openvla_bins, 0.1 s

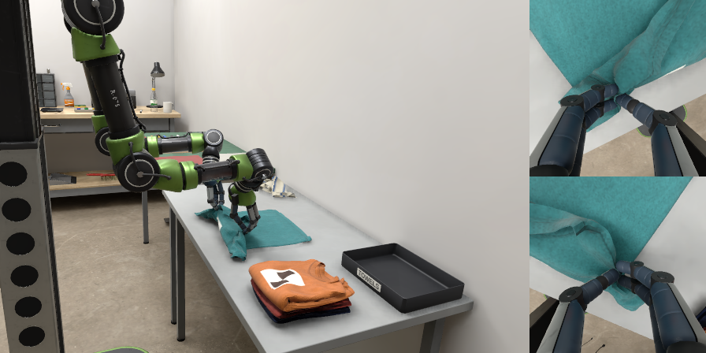R -61 164 1288, 9 92 38, 86 12 -49, 0, tips 0 -7 143, 12 6 145, -12 7 145. L -173 108 1457, 14 95 27, -23 30 -93, 0, tips 0 6 143, 12 -7 145, -12 -7 145. Base. Camera 1372, 5 -96 -27

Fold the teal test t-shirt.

129 125 127 129 128 124 0 128 128 128 128 128 128 128 128 128 128 126 129 129 129 125 0 128 128 128 128 128 128 128 128 128 128 128 128
